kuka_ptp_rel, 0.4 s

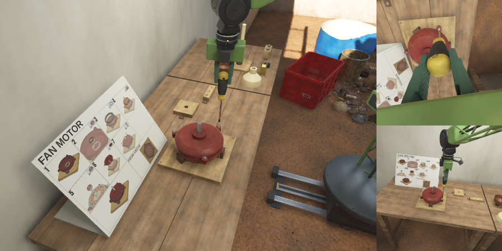R joints 0 39 77 0 64 112, 960 -7 269, 0 0 -100, -92 38 0, 32. Torso joints 580. Base. Camera 1228 705 728, -16 -74 -65, -98 21 0

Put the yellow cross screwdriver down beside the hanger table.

PTP_REL {A1 -0.08, A2 -0.07, A3 0.08, A4 -0.07, A5 -0.04, A6 0.11}
GRIP(0.0)
SET_base({forward -22.0, left 15.0, turn_left -0.01})
